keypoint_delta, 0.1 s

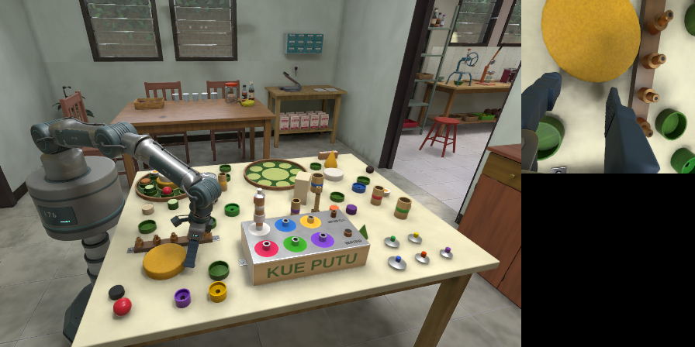R -227 656 730, -27 96 12, -5 -14 99, 70. Base. Camera 694, 1 45 89, 100 -1 0

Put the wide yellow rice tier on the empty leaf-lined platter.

R494515500501500499501500499 B500500500
